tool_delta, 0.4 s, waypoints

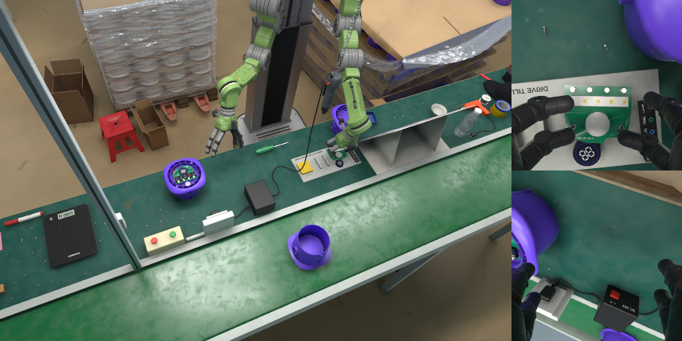R -30 1265 917, -3 89 -45, 75 32 58, 126, tips 18 -74 147, 18 74 147, -18 74 147, -18 -74 147. L 479 1364 1009, -5 98 20, 96 0 27, 71, tips 18 58 147, 18 -29 130, -18 -29 131, -18 29 130. Base. Camera 1400, 6 84 54, 100 -8 0

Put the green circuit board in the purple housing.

R500500500i500500500r500500500 L500500500500500500444t500468501i500531483m500531483r500469483
